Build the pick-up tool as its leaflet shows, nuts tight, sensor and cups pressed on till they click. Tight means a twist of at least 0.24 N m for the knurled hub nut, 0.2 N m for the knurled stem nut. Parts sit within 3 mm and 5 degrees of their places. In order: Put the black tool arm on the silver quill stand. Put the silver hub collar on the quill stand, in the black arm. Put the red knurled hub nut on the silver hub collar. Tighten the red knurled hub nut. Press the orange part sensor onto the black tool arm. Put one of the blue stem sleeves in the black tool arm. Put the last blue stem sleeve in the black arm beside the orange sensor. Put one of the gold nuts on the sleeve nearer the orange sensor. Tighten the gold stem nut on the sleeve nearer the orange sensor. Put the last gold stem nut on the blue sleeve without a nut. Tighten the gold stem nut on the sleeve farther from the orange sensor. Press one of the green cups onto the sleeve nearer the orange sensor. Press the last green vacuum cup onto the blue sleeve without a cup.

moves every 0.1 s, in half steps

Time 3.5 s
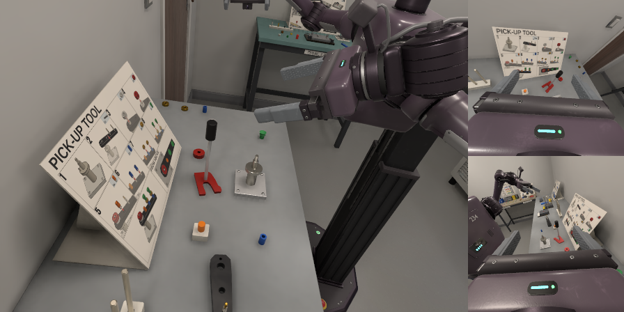C539 R515549489495518402401515508110e592564570 L522553358426551544539479590110e631565326

R502498500 L502498500
B496503505
R504500500 B487510518
B475519535
B465526549
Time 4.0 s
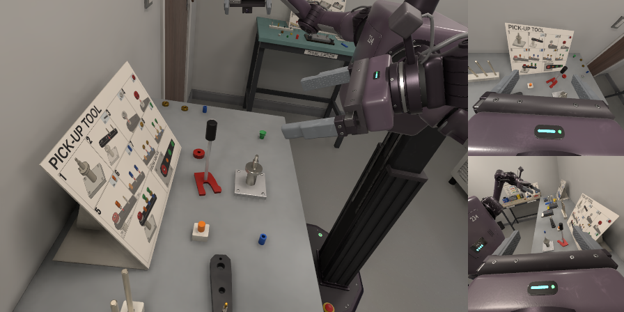C539 R517549476502518402401515500110e590564563 L534553345423552538532480592110e643565322

B458531558
L508500492 B456533561
B458531559
B464526550
B474519537
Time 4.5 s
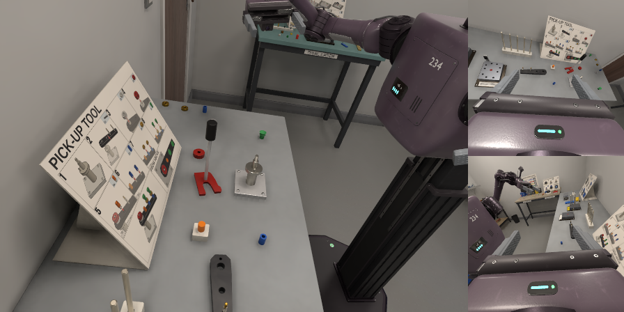C539 R535548431523519405403515480110e584564533 L578553307417551522512479597110e688565309

R494502512 B486510520
hold
hold
hold
hold
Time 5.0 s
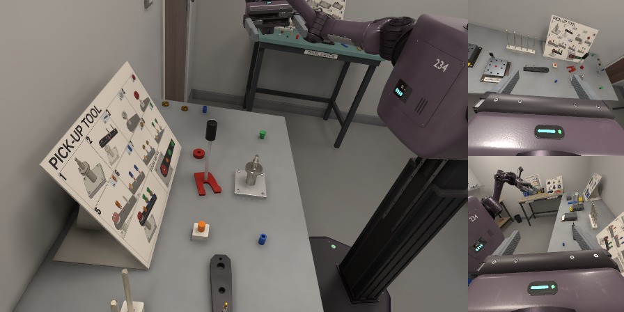C539 R534549429525518405404515478110e584564529 L580553306417552520510479597110e695565308

hold
hold
hold
hold
hold
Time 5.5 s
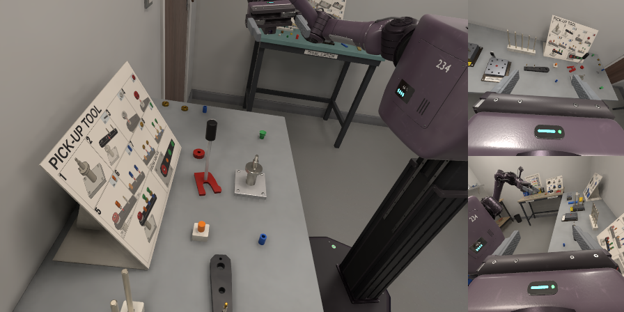C539 R535549428525518405404515478110e584564529 L581553305416551520510479597110e696565308

hold
R502504500504506500500 L500520506500506496500
R496514502510514500500 L492542514500512492460
R482532508516518500500 L472558526498518486460
R468550516522522500500 L453568535496522482460
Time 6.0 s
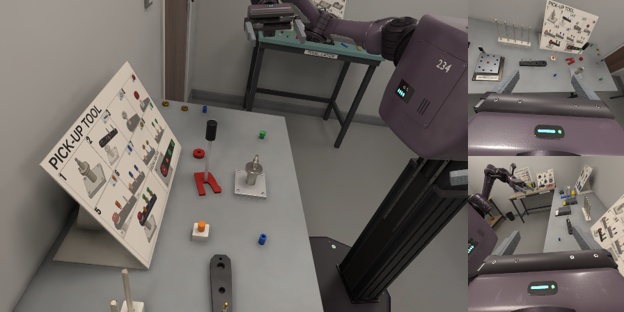C539 R533554429515527405402516490110e586564530 L577563309424558528519479596102e694563306

R454562529524524500500 L439572535494526480500
R449564541526524502500 L432570531494528480465e417460433
R451560551526526504500 L430568529492528480500
R455554555524528504500 L432568525490530480500
R459548555522528502500 L434566521488534480500
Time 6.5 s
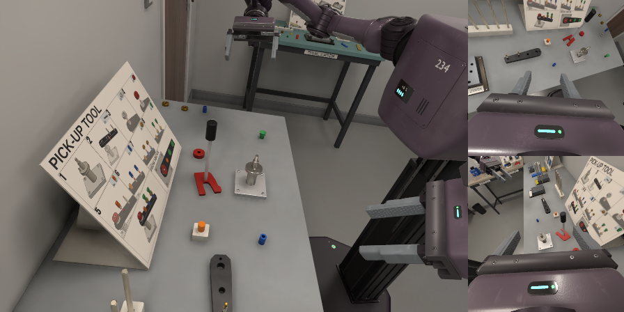C539 R518571441491549413403514518110e590560533 L557583317447574542541480589059e671551289

R461542557522530500500 L432566517484536480500
R463540557522530500500 L432566513482536482500
R467540556522530498500 L432564511480538482500
R469540556522532498500 L436564509478540482500
R471540556522532498500 L438564509476542484500e356490522
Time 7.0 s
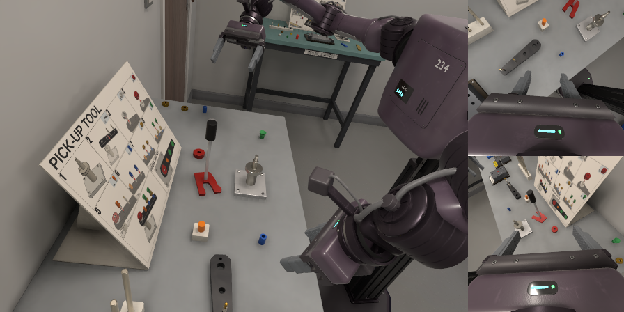C539 R508583457469566432413509548110e594558536 L538602320478588541569484571059e630550284

R475542554522530496500 L438562505474544488500e367470538
R477542554522530496500 L438558501472546490500e369462554
R481544546518526496500 L440560497468548492500e379456566
R486544534516520498500 L442558495466548496500e389454578
R494538520512514498500 L448550493468548500500e409462577
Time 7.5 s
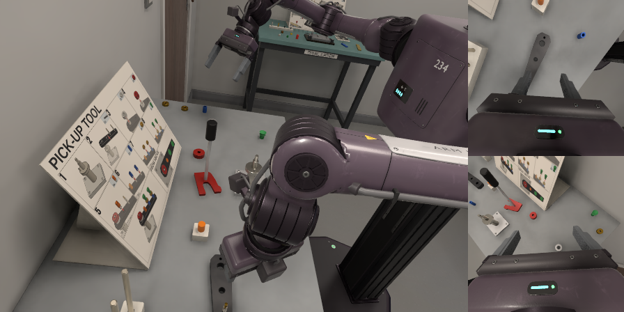C539 R502595469458577453427501568110e594559536 L521620319500598519593493536059e597540299

R500528510508510498500 L458542491470546502500e429466573
R502514504 L474530490474540504500
L486520492480532506500
R504498498 L496520494488518504500
L500518498494508502500
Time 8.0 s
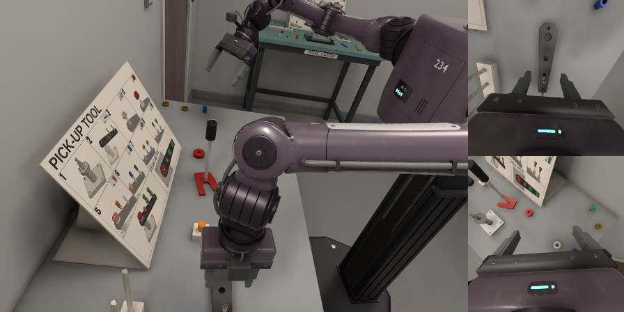C539 R502598470457579456429500570110e594559536 L515627318500600500600500508059e586535310

L502512498
hold
hold
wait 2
L504498500
R506496498 L506496500
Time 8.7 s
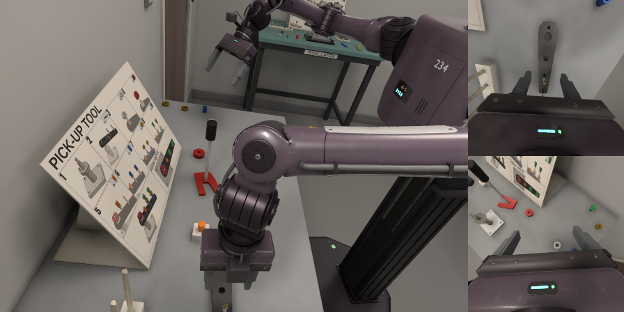C539 R502598469457579456429500570110e594559536 L515628318500600500600500507059e586536310

hold
hold
hold
hold
L502520498
L500542498
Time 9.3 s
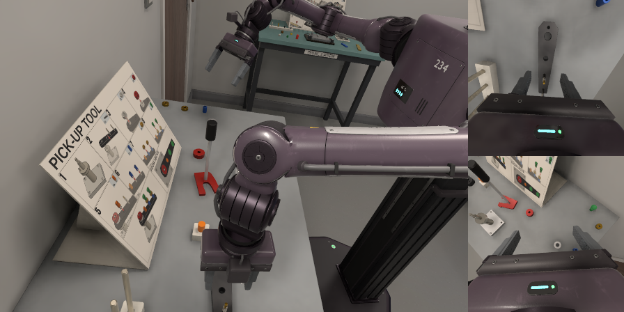C539 R502598469457579456429500570110e594559536 L515630317500600500600500508059e586536310

L500554498
L500556498
L500552500
L502542500
L504530500
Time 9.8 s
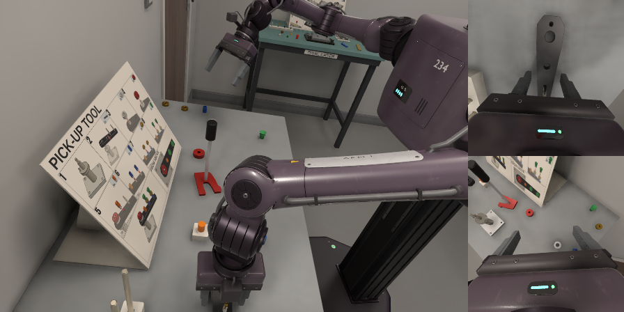C539 R502598469457579456429500570110e594559536 L514645317501600500600499507059e583544312

L502520500
L502510500
hold
hold
L504498500500500502460
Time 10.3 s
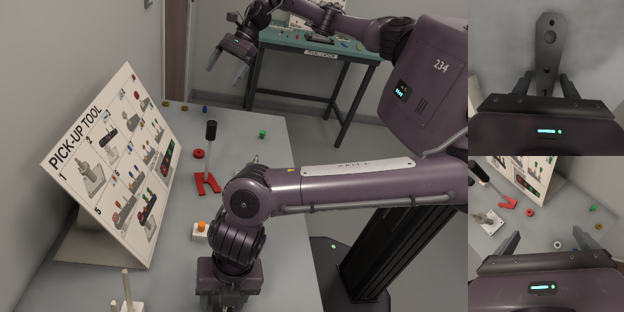C539 R502598469457579456429500570110e594559536 L514648317500600500600500507059e582546312

L504498500500500502460
L502498498500500500460
L502498498
hold
L504498500502500500460
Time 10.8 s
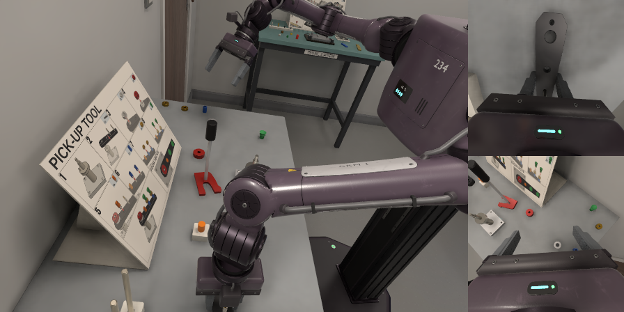C539 R502598469457579456429500570110e594559536 L514648317500600500600500507039e583546312

L504498500502500500461
hold
hold
L502498500
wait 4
L502476502500492500500
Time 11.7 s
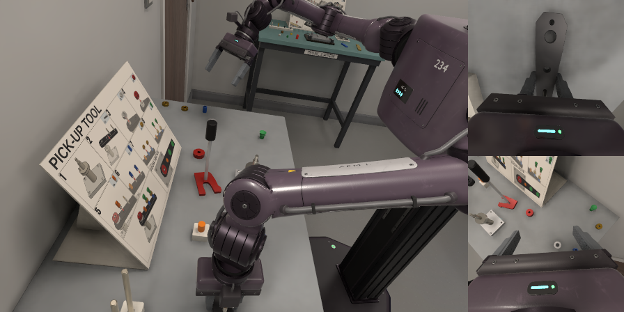C539 R502598469457579456429500570110e594559536 L514647317500600500600500508038e583546312

L504454506500482500500
L504440524498458500500
L507434546498436500500
L507440570498426498500
L509452586498424498500e480482528
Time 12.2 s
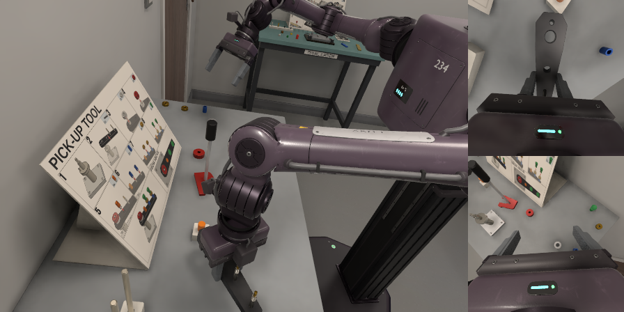C539 R502598469457579456429500570110e595559536 L515632329501600499582500557038e584541311

L511462596498424498500e477472538
L513466600498424498500e475466546
L515470602498426498500e475474548
L517472602500428498500e475478550
L519474602500430498500e477480552
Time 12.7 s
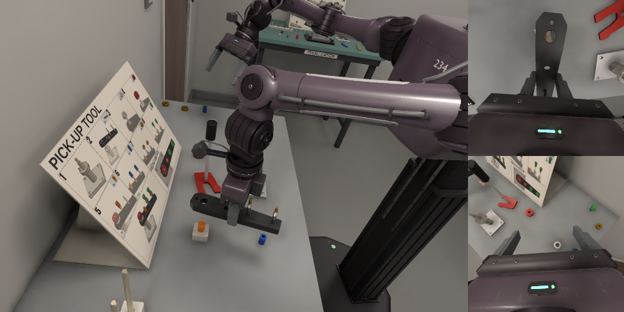C539 R502598469457579456429500570110e595559536 L518624358504600499524500597038e578533322

L519476602500432498500e479476556
L519476602500432498500e479482556
L521476602502432498500e481490552
L523478602502432498500e485490552
L523478602502432498500e487486556
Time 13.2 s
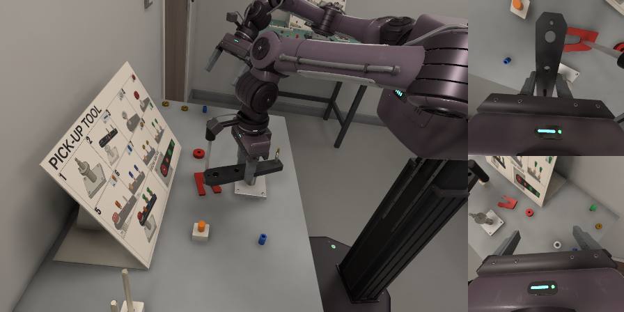C539 R502598469457579456429500570110e594559536 L523619387506600502460500592038e574528336

L527476602502432498500e489490552
L529476600502430500500e491492550
L529476598502428500500e491496552
L529476594502426500500e493494554
L529482582502426500500e495498548
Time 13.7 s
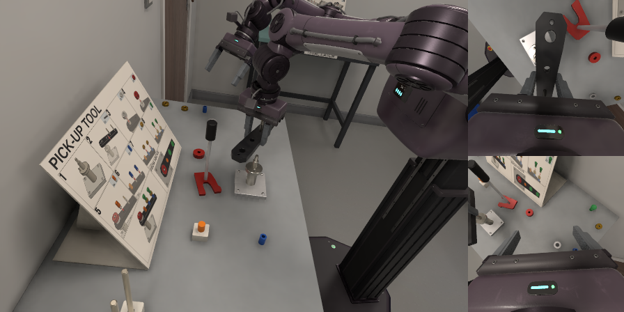C539 R502598469457579456429500570110e594559536 L531613414503600507411500545038e571525349

L525486564502432500500e497498540
L519492540502442500500e496502526
L510498522502456500500e496508514
L506510508502474500500e494514508
L504514500502488500500e494514506
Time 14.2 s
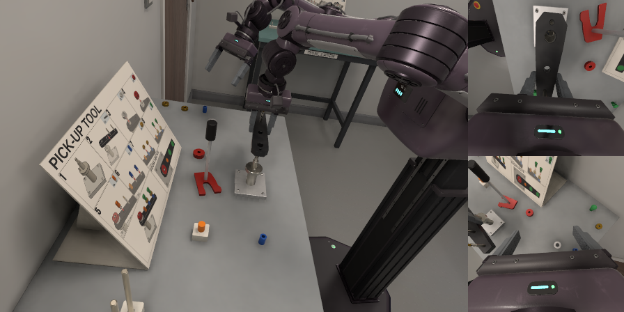C539 R502598469457579456429500570110e594559536 L534614423500600509400500505038e571526354

L504508498
L504500498500498500500
hold
hold
L498504494
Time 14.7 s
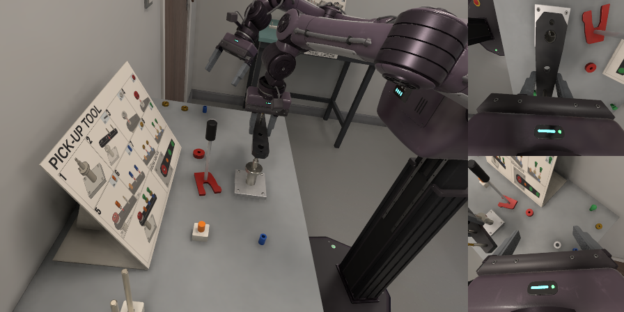C539 R502598469457579456429500570110e594559536 L534615423500600509400500503038e570527354

L496512492502500500500
L498518492
L502518494
L502514498
L504508500
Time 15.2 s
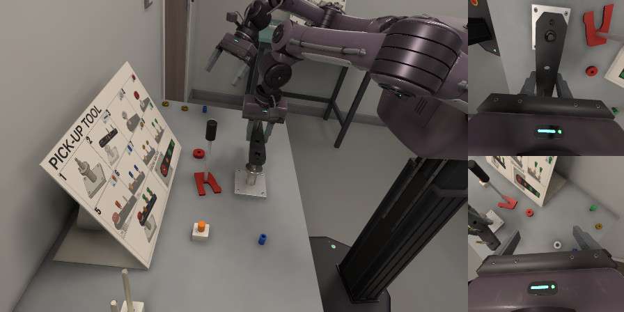C539 R502598469457579456429500570110e594559536 L533620422500600510400500503038e569530353

L504504500
hold
hold
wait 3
L502496496
hold
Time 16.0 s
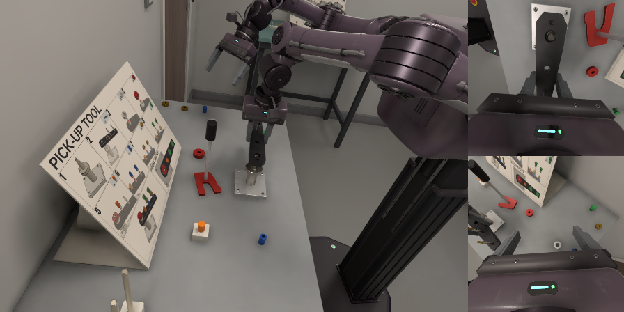C539 R502598469457579456429500570110e594559536 L533621422500600510400500503038e569531353

hold
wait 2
L502496498502500500500
L502498498
L502500498
L504504498
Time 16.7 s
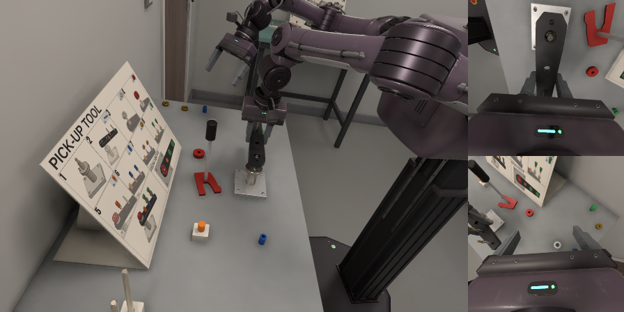C539 R502598469457579456429500570110e594559536 L532622422500599510400500503038e569531353

L504506498
L504506498
L502506498
hold
hold
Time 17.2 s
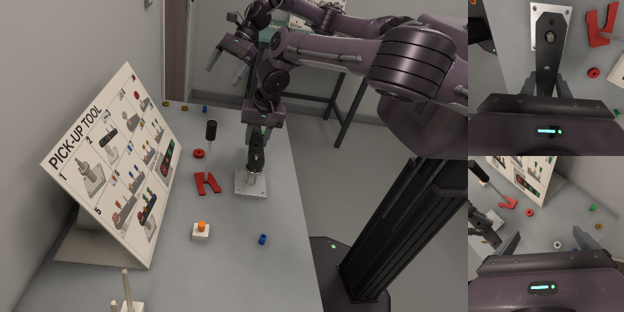C539 R502598470457579456429500570110e594559536 L533624422500599510400500503038e569532353

hold
L504504498
L504510498
L502512498
L502512496
L502512496
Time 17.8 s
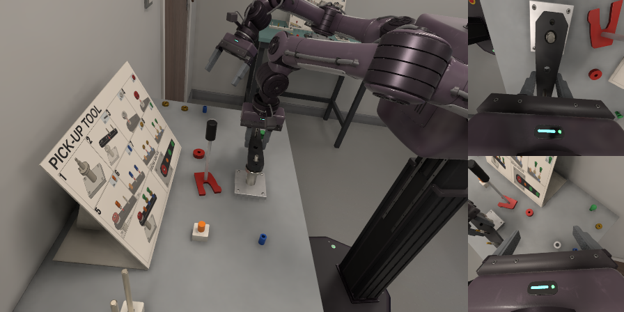C539 R502598470457579456429500570110e594559536 L533627422500599510400500503038e568534353

L502512496
L502510496
L502508496
L504504496
hold
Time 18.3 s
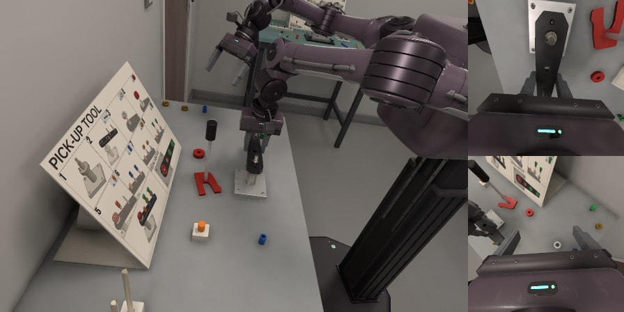C539 R502598470457579456429500570110e594559536 L533630422500599510400500503038e568536354

L502498496
hold
L502496498
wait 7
L504496498500500500514
L504498498
hold
hold
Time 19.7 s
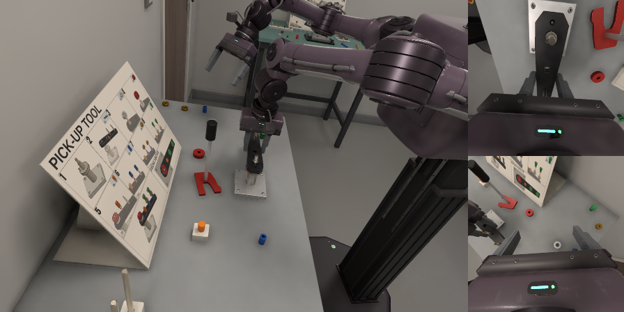C539 R502598469457579456429500570110e594559536 L533630422500599510400500503048e568536354

hold
hold
hold
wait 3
R502514502502506500500 L502482496
R500536506502510500460 L502466492498504502500
